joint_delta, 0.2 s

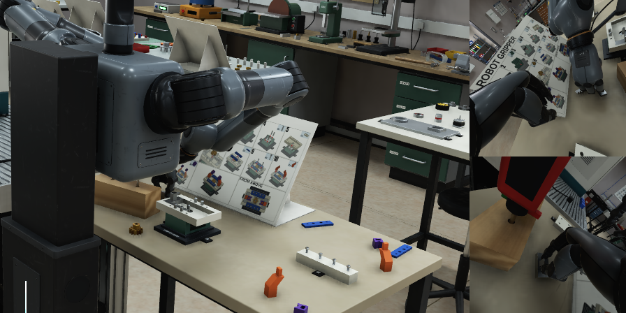R joints 93 18 -112 86 -57 16 147, 376 194 32, 0 0 -100, -5 100 0, 0, tips 15 34 123, 24 55 125, 6 44 70, -13 40 62. L joints 78 112 -94 134 111 -32 -27, 451 301 156, 0 0 -100, -64 77 0, 19, tips 17 -29 123, 25 -64 125, 6 -64 125, -13 -41 67. Torso joints 704. Base. Camera -892 -1221 734, 71 64 -29, 69 -72 8

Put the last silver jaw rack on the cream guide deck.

R511506503509503503504501t504515495i499485494m500500498r500500498 L500500500501500500500501t500500500i500499500m500500500r500500500 B500500500
